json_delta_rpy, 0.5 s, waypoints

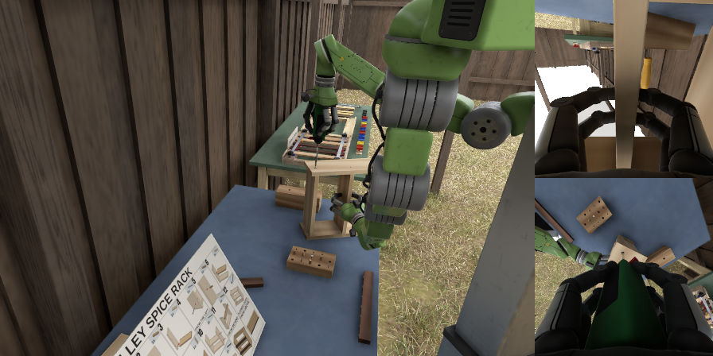R 592 107 418, 3 0 -100, 94 34 3, 17, tips 20 -16 145, 18 18 145, -18 18 145, -18 -18 145. L 605 -22 139, 99 -14 1, 14 99 0, 9, tips 19 12 130, 18 -13 130, -18 -13 131, -18 13 130. Base. Camera -431 646 790, 85 -30 -43, -32 -95 3

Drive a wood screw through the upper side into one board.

{"right": {"position": {"x": -1.1, "y": -2.1, "z": -23.6}, "rotation": {"roll": -0.7, "pitch": 1.0, "yaw": -0.5}, "grip": 0.02, "thumb": {"thumb_x": -1.2, "thumb_y": 28.8, "thumb_z": -15.9}, "index": {"index_x": 0.0, "index_y": -41.0, "index_z": -25.0}, "middle": {"middle_x": 0.0, "middle_y": -41.8, "middle_z": -25.8}, "ring": {"ring_x": 0.0, "ring_y": 41.2, "ring_z": -24.9}}, "left": {"position": {"x": 2.4, "y": -0.3, "z": 0.3}, "rotation": {"roll": 0.0, "pitch": 0.5, "yaw": 0.0}, "grip": 0.00, "thumb": {"thumb_x": 0.0, "thumb_y": -20.3, "thumb_z": -16.3}, "index": {"index_x": 1.0, "index_y": 32.0, "index_z": -36.9}, "middle": {"middle_x": 1.0, "middle_y": 32.9, "middle_z": -27.9}, "ring": {"ring_x": 1.0, "ring_y": -32.3, "ring_z": -22.4}}, "base": {"forward": 0.1, "left": 0.2, "turn_left": 0.0}}
